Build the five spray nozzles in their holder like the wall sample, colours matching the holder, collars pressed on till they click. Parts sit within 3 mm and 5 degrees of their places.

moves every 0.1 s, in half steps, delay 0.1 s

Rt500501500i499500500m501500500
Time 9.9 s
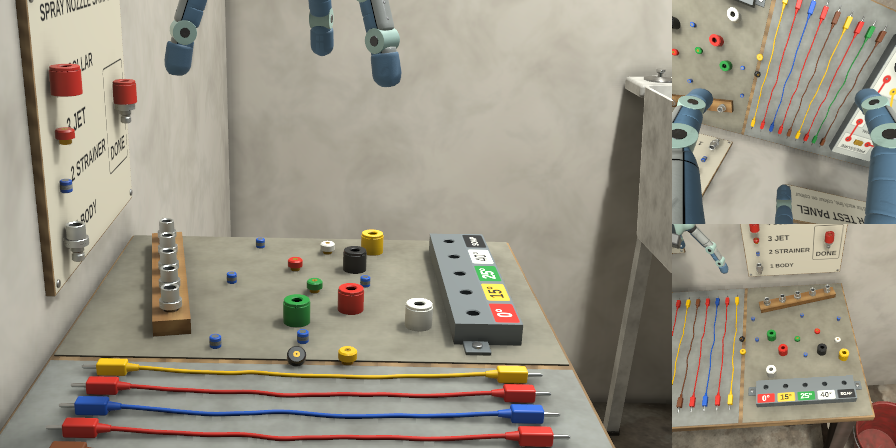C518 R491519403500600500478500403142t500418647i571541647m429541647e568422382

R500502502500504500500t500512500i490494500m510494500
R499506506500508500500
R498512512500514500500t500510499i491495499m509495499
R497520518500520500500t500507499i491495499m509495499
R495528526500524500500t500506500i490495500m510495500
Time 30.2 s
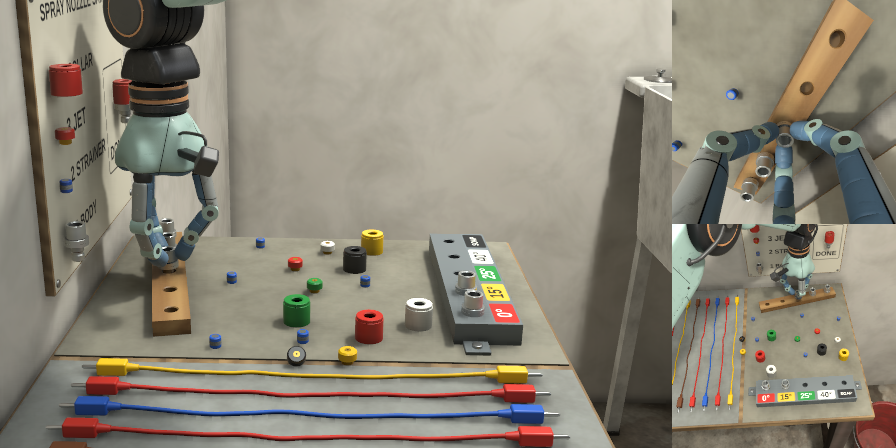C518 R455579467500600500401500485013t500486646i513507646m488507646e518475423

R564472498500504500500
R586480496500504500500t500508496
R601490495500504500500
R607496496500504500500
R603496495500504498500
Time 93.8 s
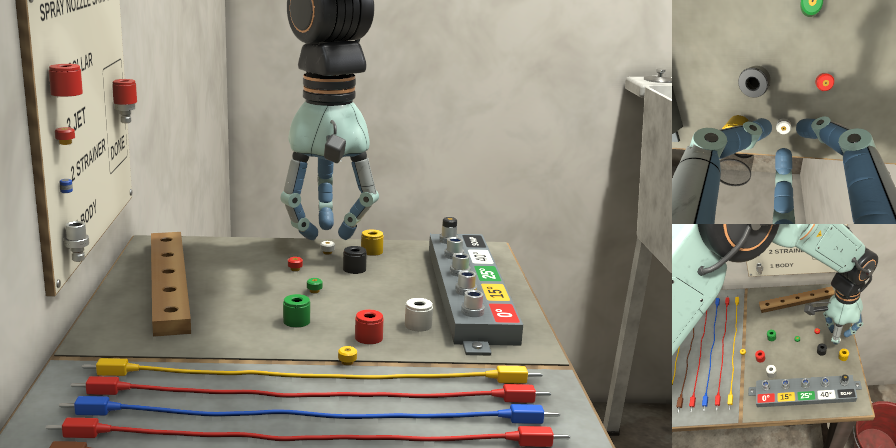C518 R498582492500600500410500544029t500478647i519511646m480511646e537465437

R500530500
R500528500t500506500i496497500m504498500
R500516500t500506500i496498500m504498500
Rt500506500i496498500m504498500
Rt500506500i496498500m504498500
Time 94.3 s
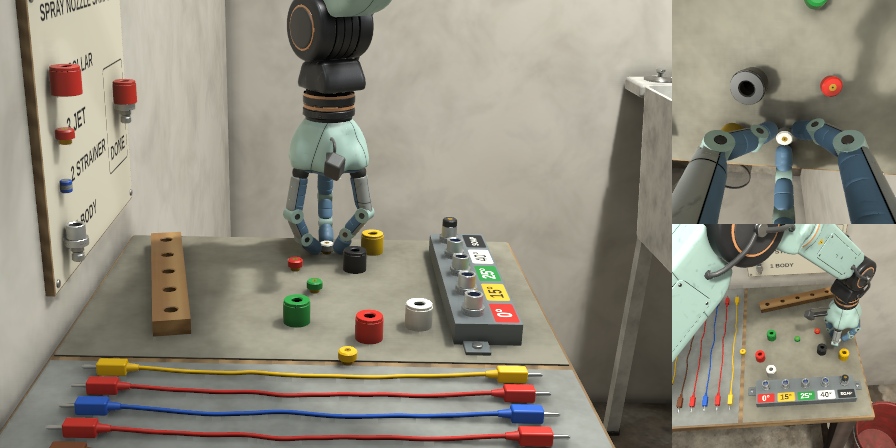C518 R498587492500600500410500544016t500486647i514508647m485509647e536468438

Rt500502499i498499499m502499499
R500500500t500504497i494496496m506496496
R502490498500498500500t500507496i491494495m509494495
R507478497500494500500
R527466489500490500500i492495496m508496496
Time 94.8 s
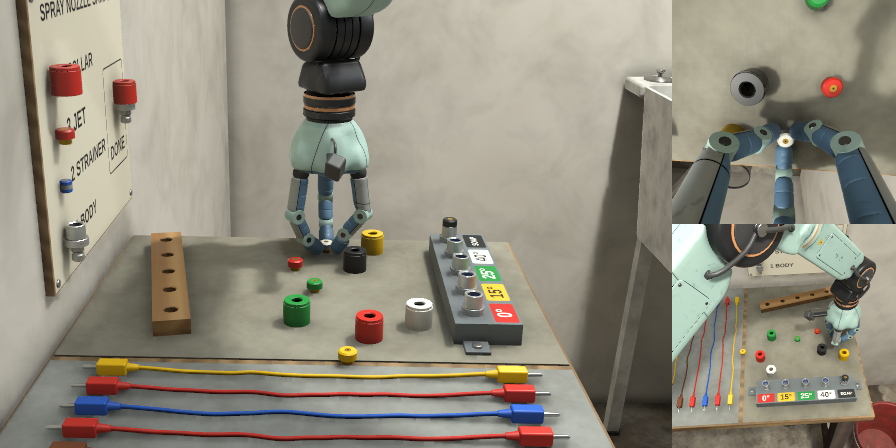C518 R498587492500600500410500543013t500488647i513508646m486508646e536467438

R547460480500488500500t500506497
R568464472500486500500
R582472465500486500500
R587476462498486498500
R584478463498486498500
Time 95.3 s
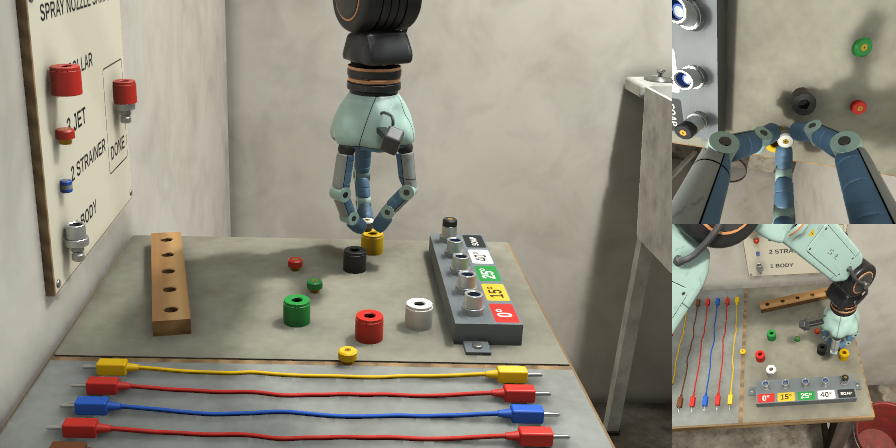C518 R515577485499600501405499531012t500488647i513507646m486508646e547450431

R577482468500488500500
R569484470500488500500
R549488479498490498500
R531492488498492498500
R513498494
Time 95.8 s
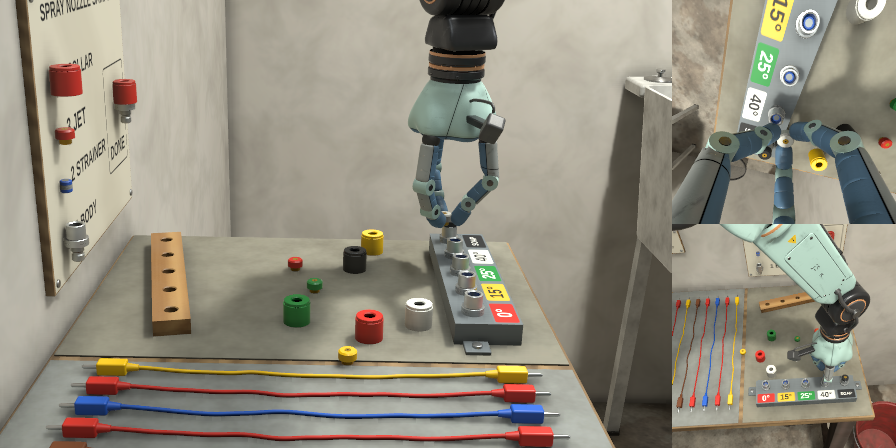C518 R532573478500600500402499521012t500488647i513507646m486508646e554443427

hold
hold
hold
hold
R502510500
R504522501
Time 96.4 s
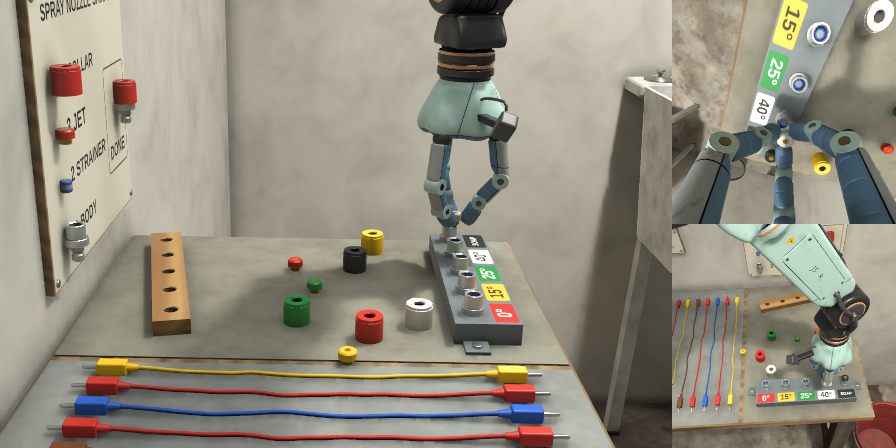C518 R534573477500600500402500519012t500488647i513507646m486508646e554442427

R504522501
R500516500
R500514498
R500512500
R500506500
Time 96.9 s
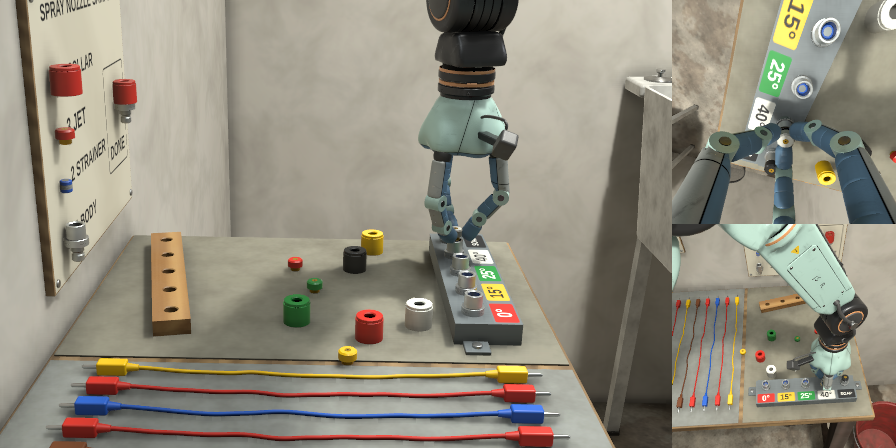C518 R534578477500600500402500520012t500488647i513507646m486508646e553445430

hold
hold
R500500500
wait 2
Rt500503498i496498498m504498498
R500502500t500501500i499500500m501500500
Rt500498500i502501500m498501500
Rt500496500i504502500m496502500
Rt500492500i506503500m495503500
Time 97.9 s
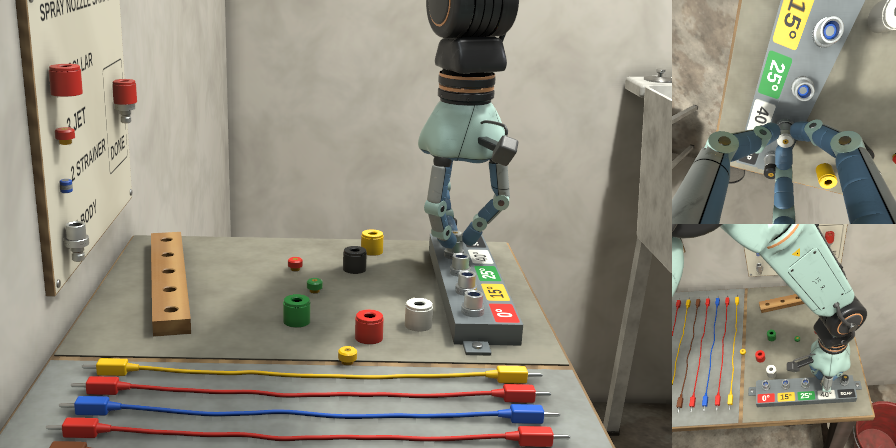C518 R534578477500600500402500520015t500487647i514508647m485508647e553445430

Rt500493500i504502500
Rt500496500i502501500m499501500
R500498500t500497500i501501500m499501500
R500486500
R494472501t500499500
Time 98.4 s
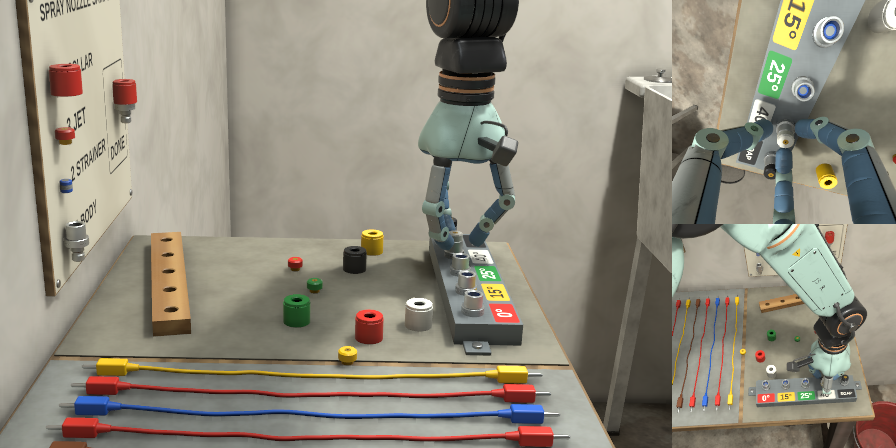C518 R534578477500600500402500520027t500479647i518511646m481511647e553445430

R467464502
R436468502
R412492503
R397516505
R393528504
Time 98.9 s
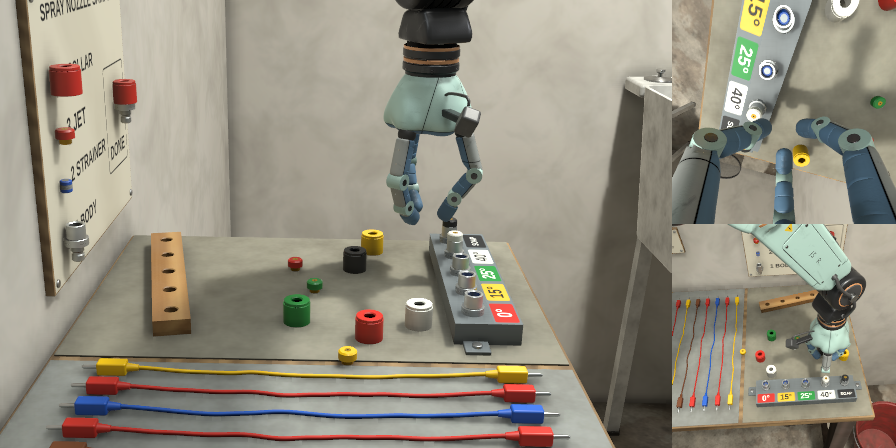C518 R519572478501600500402501520029t500477647i519511647m480512647e546447427

R393530504
R400528503
R408528503
R434524504
R463518503
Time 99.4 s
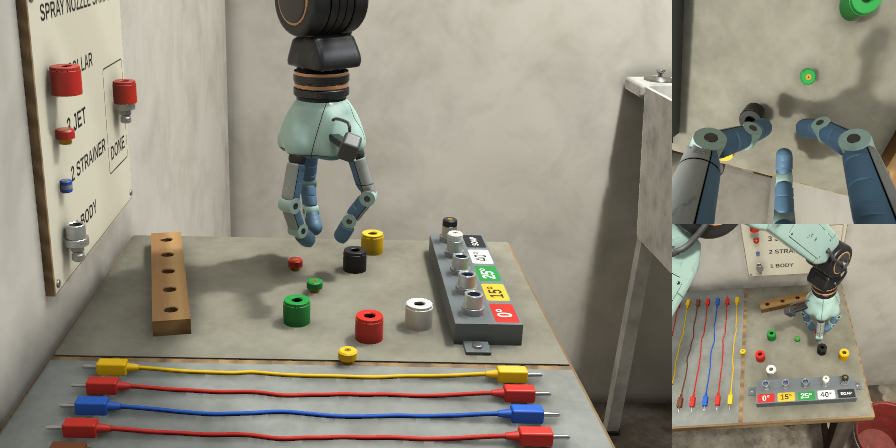C518 R494579479501600500402501520029t500478647i519511647m480512647e535459429

R485510501
hold
hold
hold
hold
R500516500t500505500i496497500m504497500
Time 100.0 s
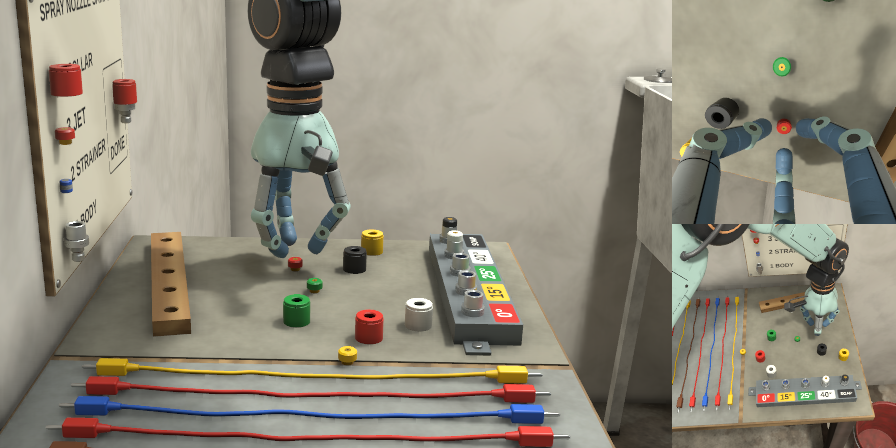C518 R489582479500600500402500520029t500478647i519511647m480512647e532462430

R500530500
R500528500t500505500i496497500m504497500
R500514500t500505500i495497500m505497500
R500504500t500505500m505498500
Rt500505500i495498500m505498500
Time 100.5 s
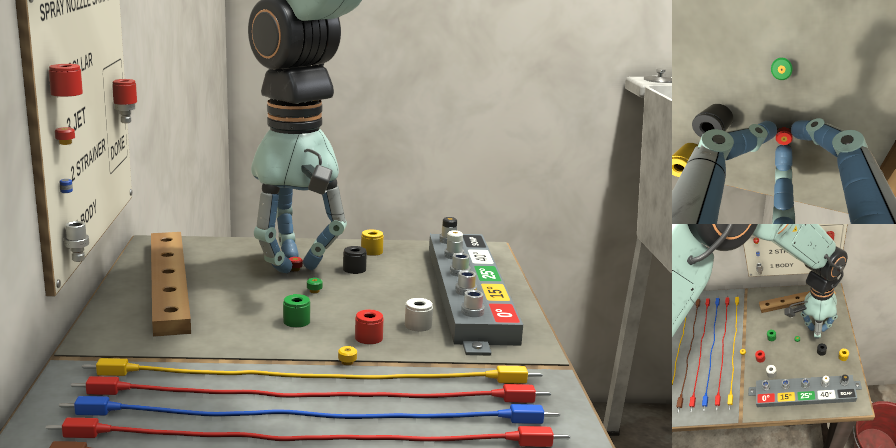C518 R489587479500600500402500520017t500484647i515508647m485508647e531465431

Rt500502499i498499499m502499499
Rt500505497i493496496m506496496
R505492495t500507496i491494494m509494494
R512480488
R534474470t500506497i492495496m508495496
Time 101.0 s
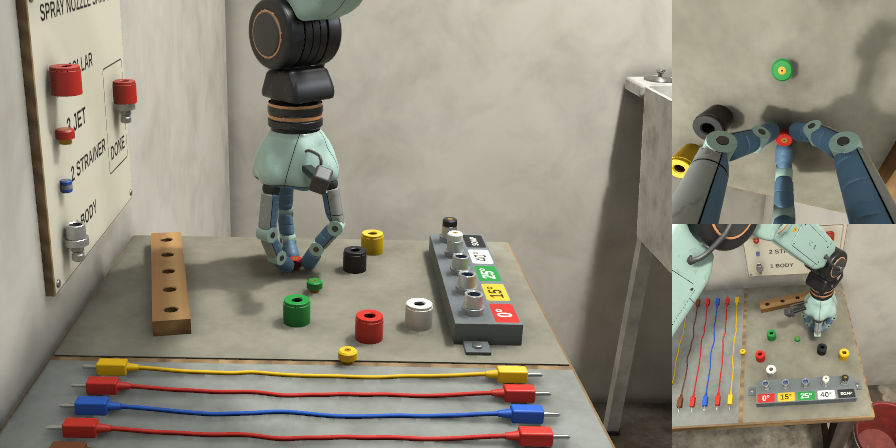C518 R489586478500600500402500520012t500486647i512507646m487507646e532463430

R556474450
R571476438
R576478431
R577480429
R579478430
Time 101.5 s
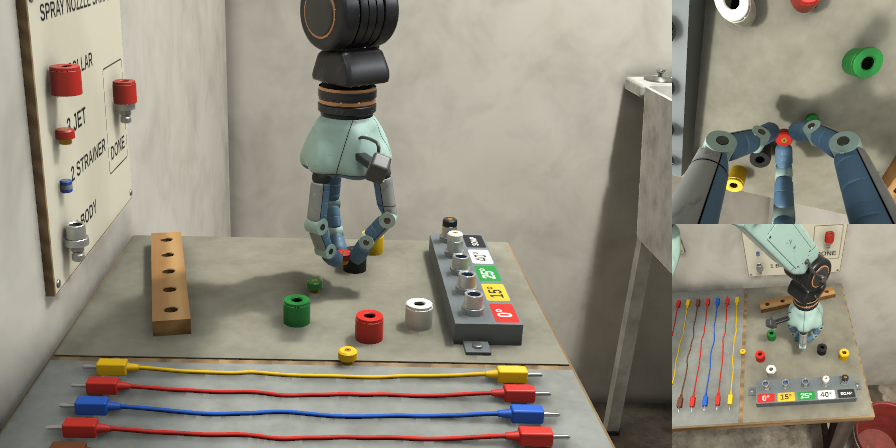C518 R506579463500600500402499520012t500486646i512507646m487507646e541446421

R579478430
R576480431
R574482435
R566482441
R547488458
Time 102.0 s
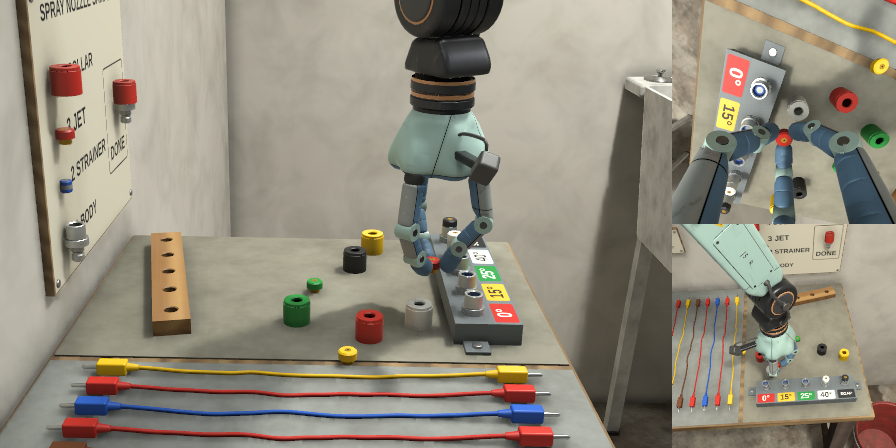C518 R527574445500600500402499520012t500486646i512507646m487507646e552434409

R527494475
R512498488
R505498497
hold
hold
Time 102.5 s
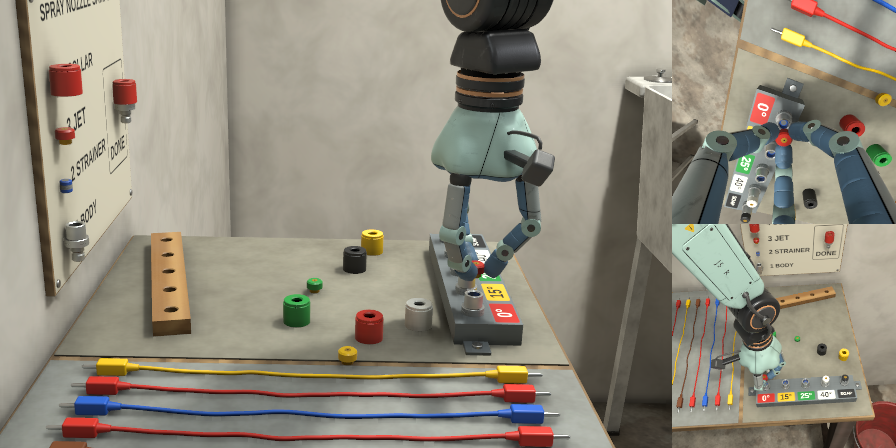C518 R533572440500600500402500520012t500486646i512507646m487507646e554432407

hold
R500512502
R500522502
R500522500
R500518500
R500514500
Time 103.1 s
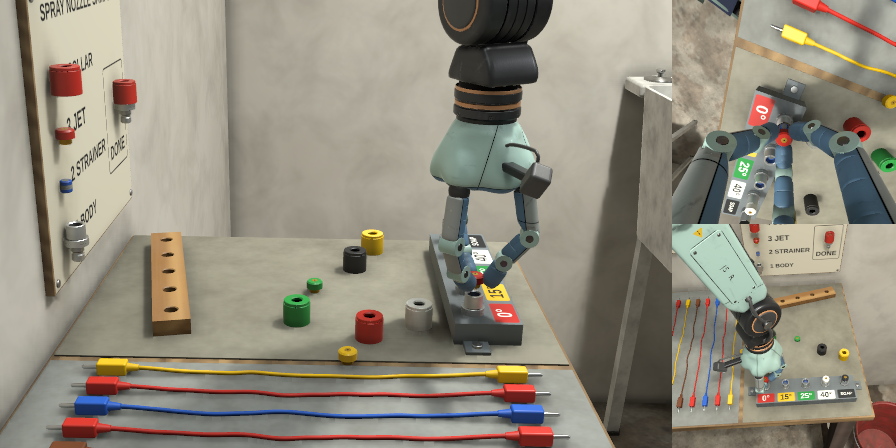C518 R533576440500600500402500520012t500486646i512507646m487507646e552434410

R500510500
R500506500
hold
hold
hold
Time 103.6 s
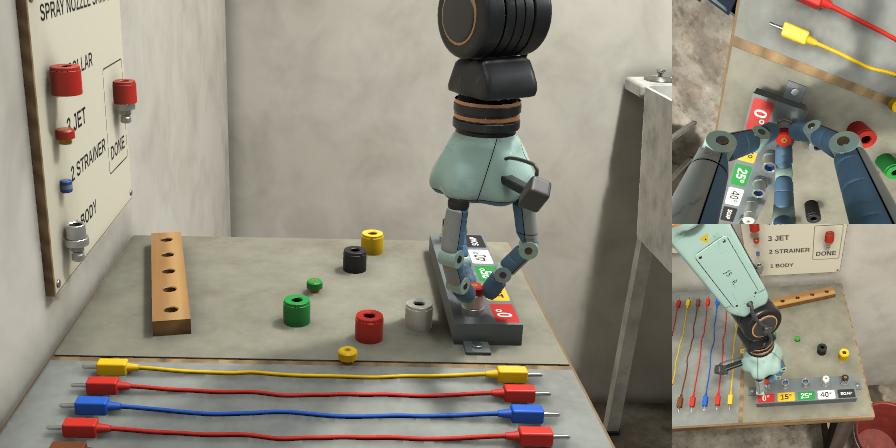C518 R533578440500600500402500520012t500486646i512507646m487507646e551435411

hold
Rt500503498i496498498m504497498
R500502500t500501500i499500500m501500500
Rt500498500i502501500m498501500
Rt500496500i504502500m496502500
Rt500494500i505503500m495503500
hold
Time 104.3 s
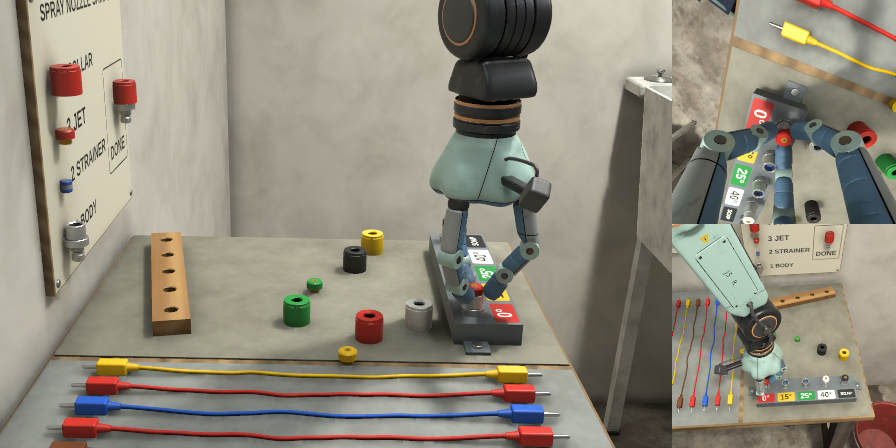C518 R533578440500600500402500520017t500484647i514508647m485508647e551435412

hold
R500490500t500498500i502501500m498501500
R496478497m499501500
R483466491500504500500i501501500
R465464481500508500500
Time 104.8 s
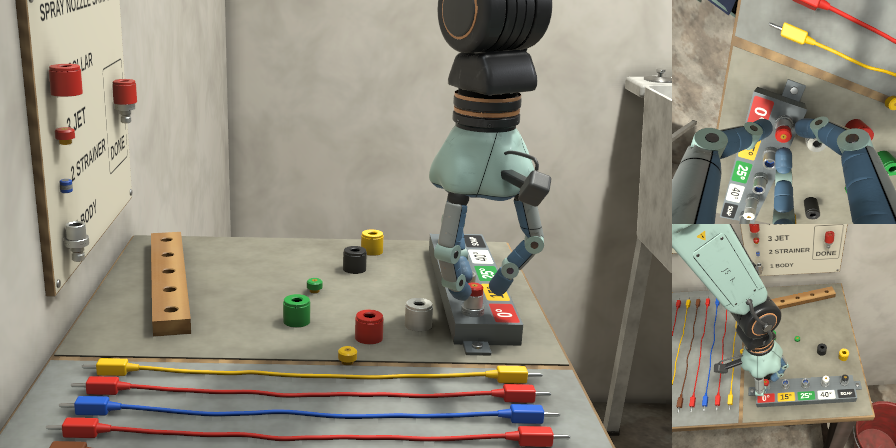C518 R532575440500600500402500520028t500478647i519511647m481511647e553433408

R442486471500510500500
R426514463500510500500
R420528460500510500500
R420530460500510500500
R430528464500510502500
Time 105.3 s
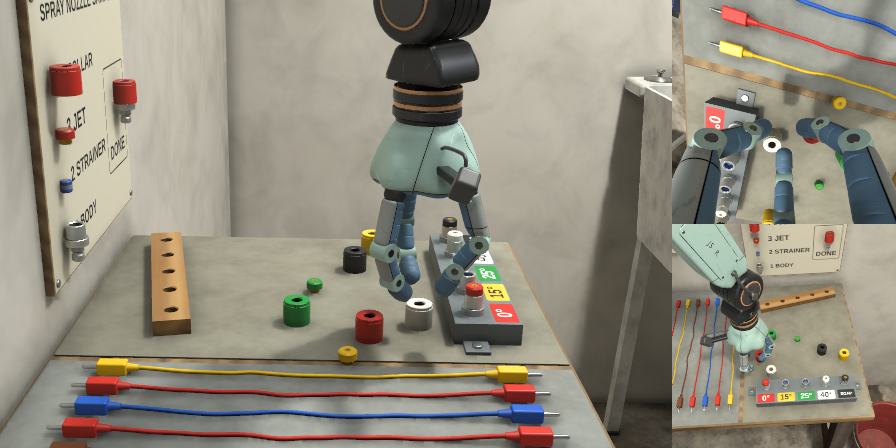C518 R514576430501600501404501529028t500478647i519511647m481511647e543437404

R441528468500510502500
R459524478500508502500
R478516488498506502500
R491508496
R496502499500500500500
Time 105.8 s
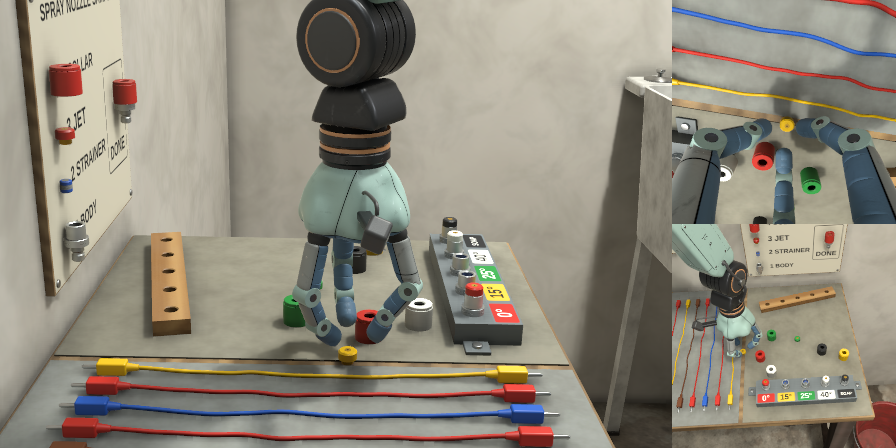C518 R503582424500600500407500536028t500478647i519511647m481511647e536441403

hold
hold
hold
R502518500t500505500i495497500m505497500
R500532498
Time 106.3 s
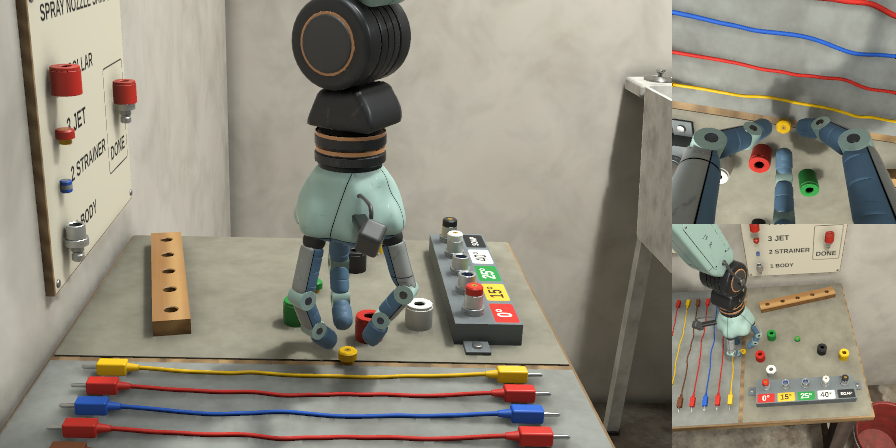C518 R502582424500600500407500536028t500478647i519511647m481511647e535442404

R500528500t500505500i495497500m505497500
R500514500t500505500i495497500m505497500
Rt500505500i495497500m505497500
Rt500505500i495497500m505497500
Rt500503498i496498497m504497497
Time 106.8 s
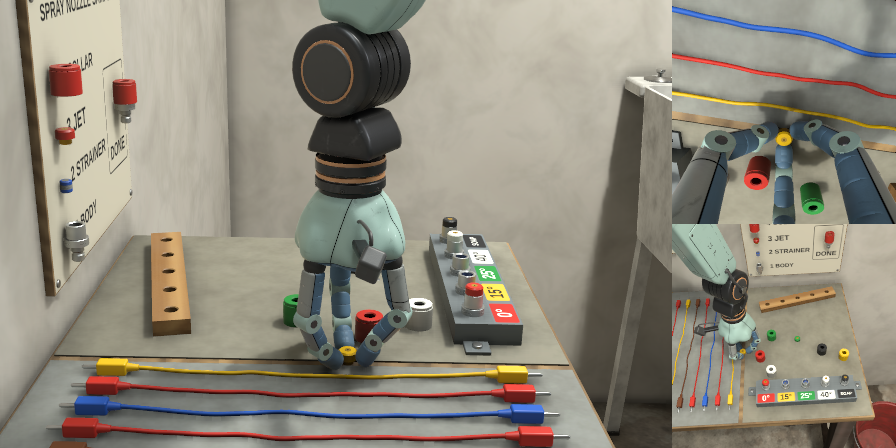C518 R502587424500600500407500536014t500485647i513508647m487508647e532445405

R500500500t500506496i492495494m509495494
R500490500i491495494m510495494
R503474505m509495495
R521458518
R538450534
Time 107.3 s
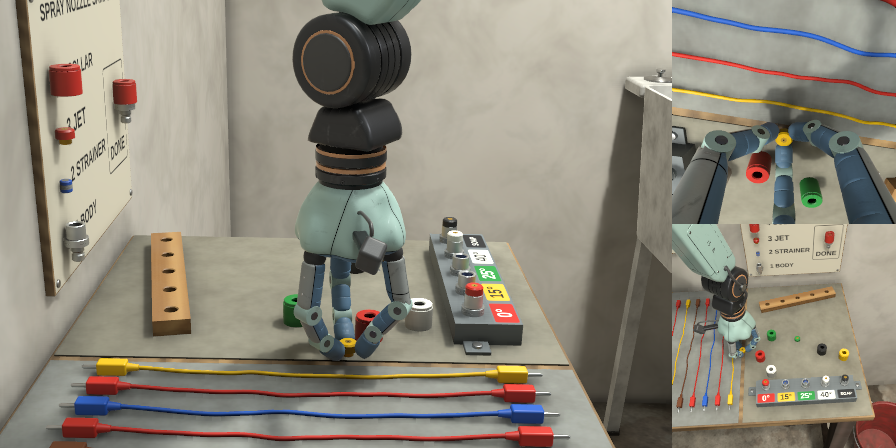C518 R502585424500600500407500536012t500486646i512507646m488507647e534443404

R555460551
R569474564500500500500
R574482569
R575486567
R571488563
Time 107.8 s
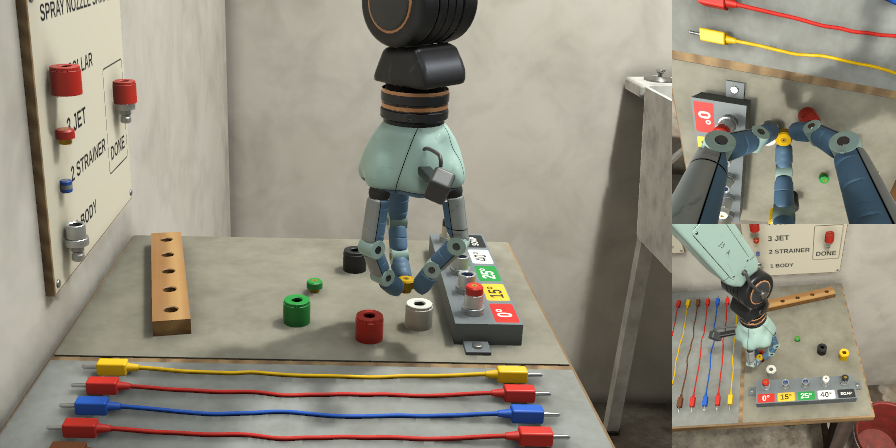C518 R518575439499600500407500536012t500486646i512507646m488507647e547436408

R562488557
R547492544
R528496526
R512498512
hold
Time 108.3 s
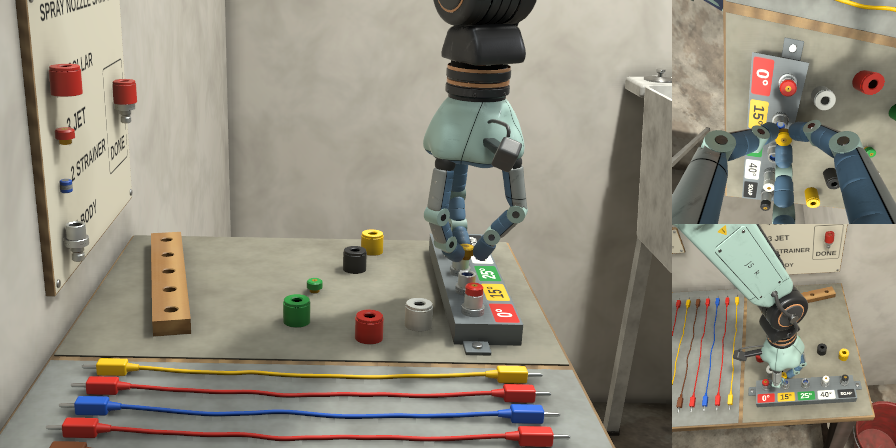C518 R533572452500600500407500536012t500486646i512507646m488507647e554434414

R500500500
hold
hold
R500512500
R500522500
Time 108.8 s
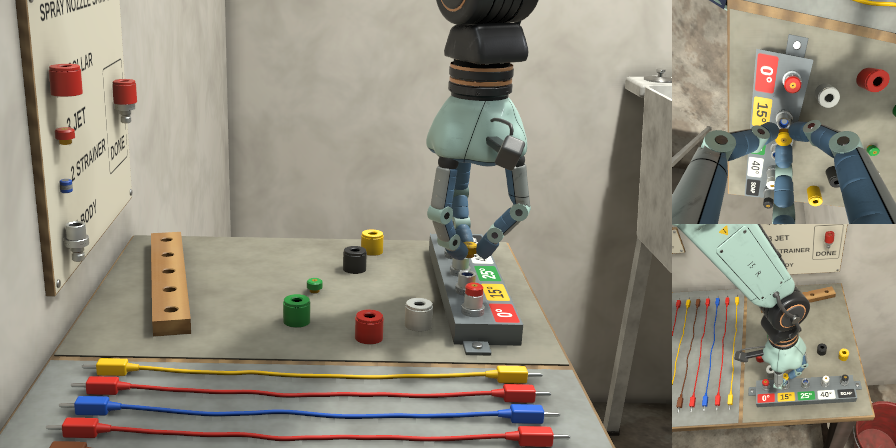C518 R533573452500600500407500536012t500486646i512507646m488507647e554434414

R500522502
R500516500
R500514500
R500512500
hold
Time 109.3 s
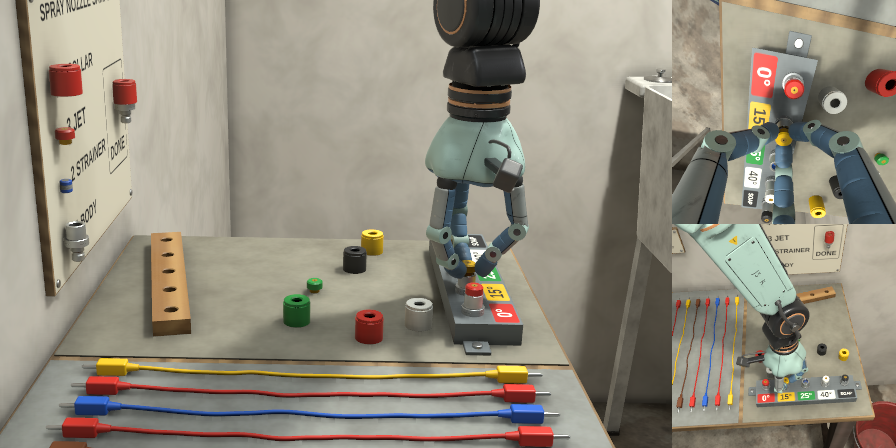C518 R533578452500600500407500536012t500486646i512507646m488507647e552437417

R500502500
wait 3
Rt500503499i496498498m504498498
R500502500t500499500i499500500m501500500
Rt500498500i502501500m498501500
Rt500496500i504502500m496502500
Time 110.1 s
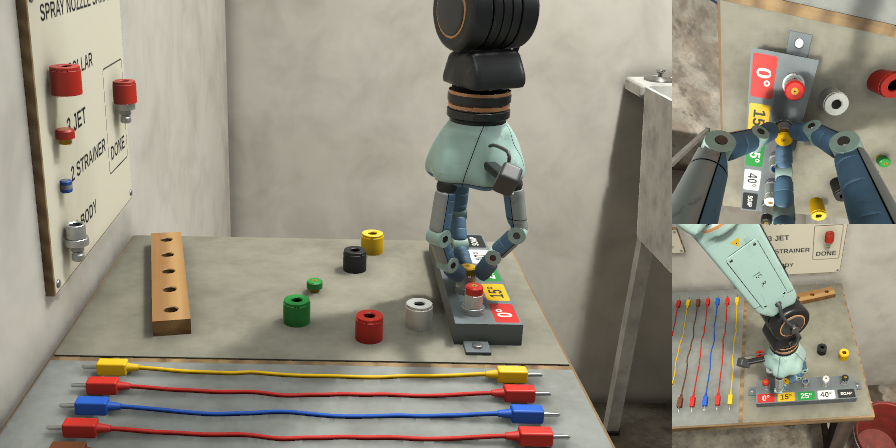C518 R533578452500600500407500536013t500485646i513507647m487507647e551438418

Rt500495500i505503500m495503500
hold
hold
R500486500t500498500i502502500m498501500
R496472501
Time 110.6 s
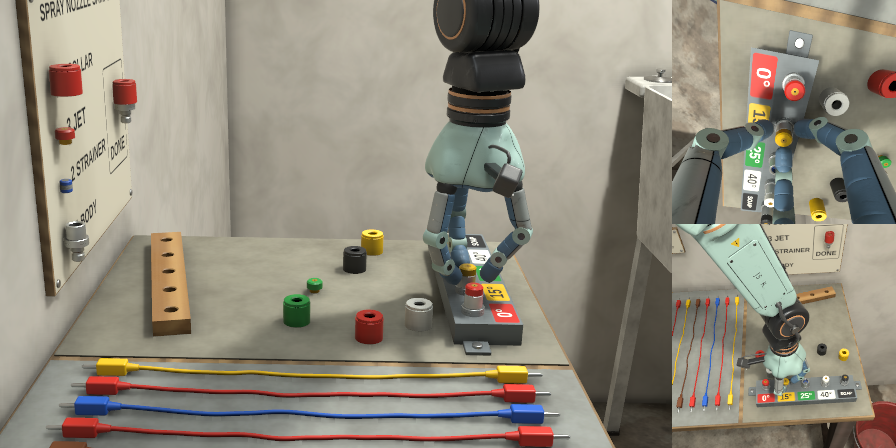C518 R533578452500600500407500536025t500479647i518510647m482510647e552437417

R477462506i501501500
R453460513
R429486521
R414520526
R405536529
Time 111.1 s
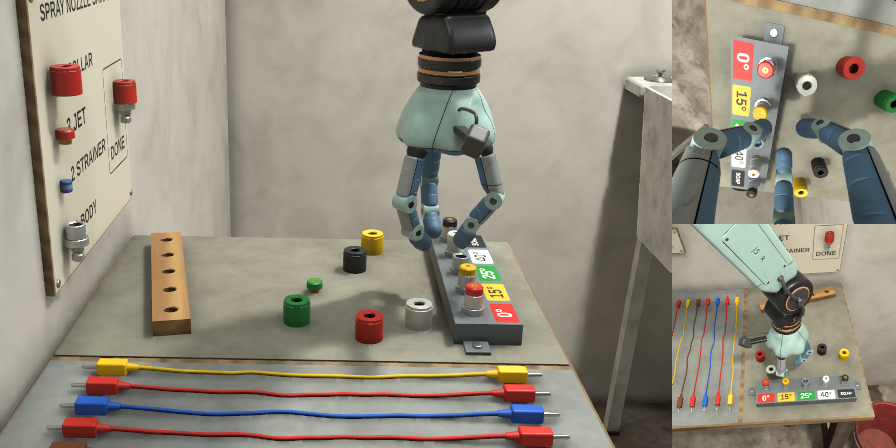C518 R524571455500600500407500536028t500478647i519511647m481511647e551436414

R405536529
R414534524
R423530522
R442522517
R466514510
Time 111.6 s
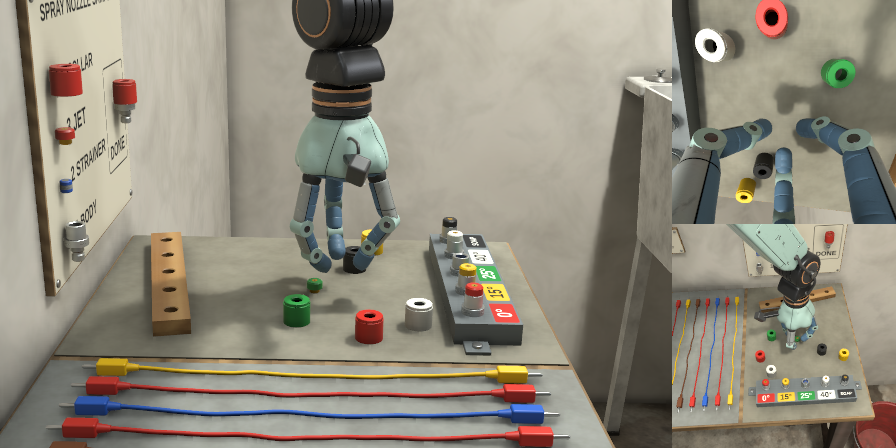C518 R498581463501600500407501536028t500478647i519511647m481511647e535452422

R485506505
R496502501
hold
hold
hold
R500516500t500505500i496497500m505497500
